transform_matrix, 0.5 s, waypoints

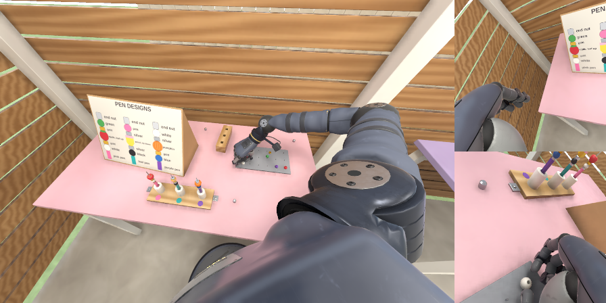R 410 -334 17, 0 0 -100, 17 99 0, 14, tips 17 27 107, 17 67 108, 7 44 74, -10 40 66, -22 39 60. L 445 354 442, 0 0 -100, -100 0 0, 96, tips 15 12 123, 21 -106 124, 4 -106 125, -13 -107 122, -28 -104 102. Base. Head -34 52. Camera 113 -42 625, 51 -35 -79, -56 -83 0
right matrix: -0.986 0.168 -0.001 0.410 0.168 0.986 -0.002 -0.334 0.001 -0.002 -1.000 0.017; gripper: 0.014; thumb: 0.017 0.027 0.107; index: 0.017 0.067 0.108; middle: 0.007 0.044 0.074; ring: -0.010 0.040 0.066; little: -0.022 0.039 0.060
left matrix: 0.001 -1.000 -0.001 0.445 -1.000 -0.001 -0.001 0.354 0.001 0.001 -1.000 0.442; gripper: 0.096; thumb: 0.015 0.012 0.123; index: 0.021 -0.106 0.124; middle: 0.004 -0.106 0.125; ring: -0.013 -0.107 0.122; little: -0.028 -0.104 0.102
base: 0.000 0.000 0.000
head: -0.595 0.904

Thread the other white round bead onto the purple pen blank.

right matrix: -0.986 0.169 0.001 0.410 0.169 0.986 -0.002 -0.333 -0.001 -0.002 -1.000 0.007; gripper: 0.013; thumb: 0.017 0.029 0.107; index: 0.017 0.065 0.108; middle: 0.007 0.044 0.073; ring: -0.010 0.040 0.065; little: -0.021 0.039 0.060
